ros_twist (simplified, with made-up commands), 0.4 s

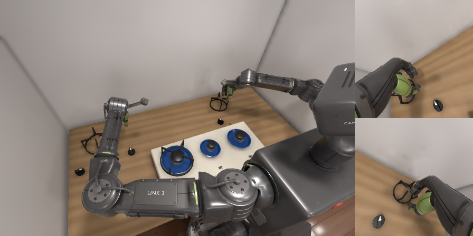R 564 -146 134, 0 0 -100, 98 -20 0, 26, tips 15 26 124, 24 67 126, 6 67 125, -10 40 66, -22 39 60. L 546 428 159, 0 0 -100, -100 -6 0, 26, tips 15 -26 124, 24 -67 125, 6 -67 125, -10 -40 66, -22 -39 60. Base. Camera -42 421 799, 61 -27 -74, -37 -93 3

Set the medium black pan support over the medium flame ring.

right_twist: {linear: {x: 0.105, y: -0.096, z: -0.063}, angular: {x: -0.01, y: 0.02, z: -0.43}}
right_gripper: {position: 0.026}
right_thumb: {thumb_x: 0.000, thumb_y: 0.000, thumb_z: 0.000}
right_index: {index_x: 0.000, index_y: 0.000, index_z: 0.000}
right_middle: {middle_x: 0.000, middle_y: 0.000, middle_z: 0.000}
right_ring: {ring_x: 0.000, ring_y: 0.000, ring_z: 0.000}
right_little: {little_x: 0.000, little_y: 0.000, little_z: 0.000}
left_twist: {linear: {x: 0.000, y: 0.066, z: -0.012}, angular: {x: -0.01, y: 0.00, z: 0.70}}
left_gripper: {position: 0.026}
left_thumb: {thumb_x: 0.000, thumb_y: 0.000, thumb_z: 0.000}
left_index: {index_x: 0.000, index_y: 0.000, index_z: 0.000}
left_middle: {middle_x: 0.000, middle_y: 0.000, middle_z: 0.000}
left_ring: {ring_x: 0.000, ring_y: 0.000, ring_z: 0.000}
left_little: {little_x: 0.000, little_y: 0.000, little_z: 0.000}
cmd_vel: {linear: {x: 0.000, y: 0.000}, angular: {z: 0.000}}
